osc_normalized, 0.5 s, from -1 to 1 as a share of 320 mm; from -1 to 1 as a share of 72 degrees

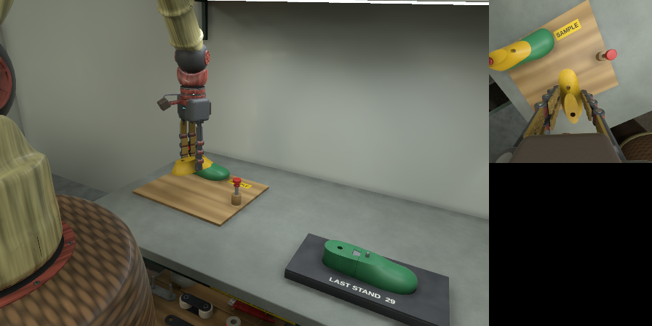R 577 289 126, 0 1 -100, -24 -97 -1, 45. Camera -13 -398 495, 70 60 -38, 66 -75 4

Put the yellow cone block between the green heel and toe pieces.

[0.010, -0.430, 0.006, -0.001, 0.001, -0.272, 0.44]
